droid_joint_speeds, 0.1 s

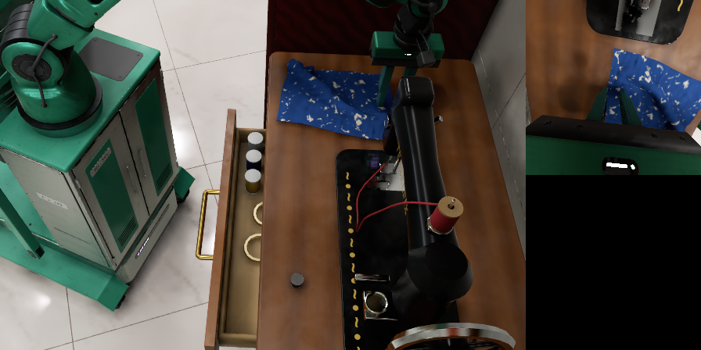R joints -26 42 -10 74 -13 63 98, 925 201 854, 0 -1 -100, -93 -37 0, 28. Camera 968 -622 1697, -21 52 -83, 92 40 2

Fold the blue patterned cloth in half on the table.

[-0.01, 0.03, 0.00, 0.05, 0.02, -0.08, -0.02, 0.78]
